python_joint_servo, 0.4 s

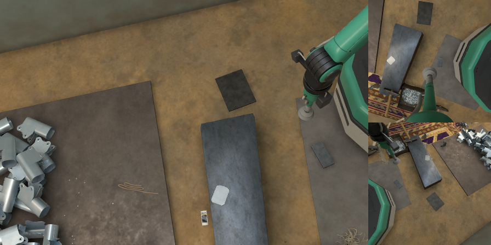R joints -16 16 9 109 -2 44 -95, 453 103 364, 4 0 -100, -92 -38 -4, 40. Torso joints 103. Camera 716 606 1598, 6 -41 -91, -98 16 -14
arm.servo_j([-0.284, 0.272, 0.155, 1.898, -0.037, 0.775, -1.654])
arm.gripper.move(0.040)
torso.move(0.103)

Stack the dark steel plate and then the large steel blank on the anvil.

arm.servo_j([-0.288, 0.379, 0.211, 1.824, -0.034, 0.453, -1.665])
